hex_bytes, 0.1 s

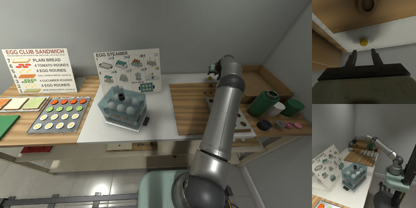R 450 569 812, 5 81 58, -100 0 9, 44. Base. Head -2 49. Camera 627, 0 76 65, 100 0 0

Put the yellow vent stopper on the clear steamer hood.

84180085A8008008009A3800800800800800
